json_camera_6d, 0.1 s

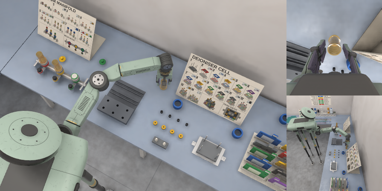R 122 -81 1885, 2 40 92, 100 7 -5, 51. Base. Camera 1771, -2 -40 -92
{"arm": {"position": [0.122, -0.081, 1.885], "rotation": [0.083, -0.915, 0.394, 0.996, 0.070, -0.047], "gripper": 0.051}, "base": [0.000, 0.000, 0.000]}

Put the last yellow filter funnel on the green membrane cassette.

{"arm": {"position": [0.122, -0.080, 1.890], "rotation": [0.083, -0.915, 0.394, 0.996, 0.070, -0.048], "gripper": 0.051}, "base": [0.000, 0.000, 0.000]}
